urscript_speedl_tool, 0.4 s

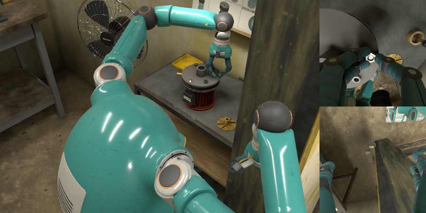R 218 723 508, 0 100 0, -53 0 85, 126, tips 0 -75 146, 12 74 147, -12 74 147. L 218 847 1154, -1 100 0, 90 1 -45, 6, tips 0 11 145, 12 -12 146, -12 -11 146. Base. Camera 1024, -2 66 75, 100 3 0

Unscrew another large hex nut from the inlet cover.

speedl(in_tool([0.000, 0.000, 0.000, 0.00, 0.00, 0.00]), a=5) # right
rq_move(0) # right
set_thumb([0.000, 0.000, 0.000]) # right
set_index([0.000, 0.000, 0.000]) # right
set_middle([0.000, 0.000, 0.000]) # right
speedl(in_tool([0.005, -0.004, 0.000, 0.00, 0.00, -2.20]), a=5) # left
rq_move(255) # left
set_thumb([0.000, 0.000, 0.000]) # left
set_index([0.000, 0.000, 0.000]) # left
set_middle([0.000, 0.000, 0.000]) # left
set_base([0.000, 0.000, 0.000])
